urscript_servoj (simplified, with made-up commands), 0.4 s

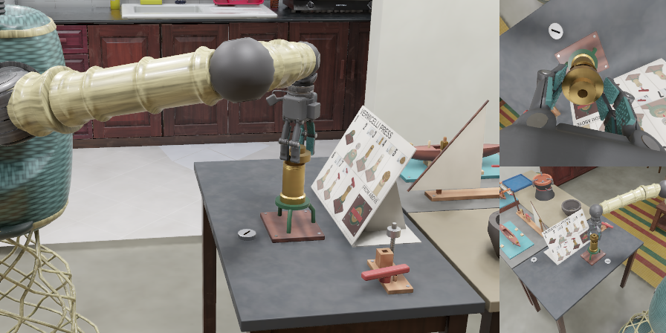R joints 110 42 70 105 103 80 -70, 732 -154 212, 0 0 -100, 78 63 0, 63. Torso joints 598. Camera 79 -1743 791, 30 89 -34, 95 -31 2
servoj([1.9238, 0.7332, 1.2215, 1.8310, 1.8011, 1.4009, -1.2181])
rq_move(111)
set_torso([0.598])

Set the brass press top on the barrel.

servoj([1.9181, 0.7309, 1.2159, 1.8497, 1.7915, 1.3879, -1.1982])
rq_move(132)
